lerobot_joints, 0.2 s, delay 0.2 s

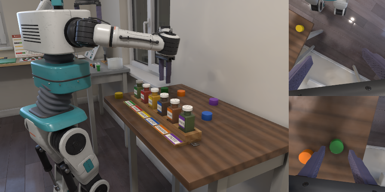R joints 76 40 -74 86 -101 96 -115, 522 -233 73, 0 0 -100, 37 93 0, 60. L joints 130 38 -85 109 -49 106 -84, 315 140 359, 0 0 -100, -30 95 0, 128. Torso joints 390. Base. Camera -468 -1007 412, 69 65 -33, 68 -73 -2
{"right_j1.pos": 76.5, "right_j2.pos": 40.2, "right_j3.pos": -73.9, "right_j4.pos": 86.2, "right_j5.pos": -100.8, "right_j6.pos": 96.4, "right_j7.pos": -114.5, "right_grip.pos": 47, "left_j1.pos": 130.4, "left_j2.pos": 38.0, "left_j3.pos": -84.8, "left_j4.pos": 109.0, "left_j5.pos": -48.6, "left_j6.pos": 105.9, "left_j7.pos": -83.9, "left_grip.pos": 100, "t1.pos": 390.0, "forward.pos": 0.0, "left.pos": 0.0, "turn_left.pos": 0.0}

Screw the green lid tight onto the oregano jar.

{"right_j1.pos": 72.2, "right_j2.pos": 39.9, "right_j3.pos": -75.8, "right_j4.pos": 85.2, "right_j5.pos": -103.7, "right_j6.pos": 91.3, "right_j7.pos": -115.1, "right_grip.pos": 47, "left_j1.pos": 130.5, "left_j2.pos": 38.0, "left_j3.pos": -84.8, "left_j4.pos": 109.1, "left_j5.pos": -48.6, "left_j6.pos": 105.9, "left_j7.pos": -83.9, "left_grip.pos": 100, "t1.pos": 390.0, "forward.pos": 0.0, "left.pos": 0.0, "turn_left.pos": 0.0}
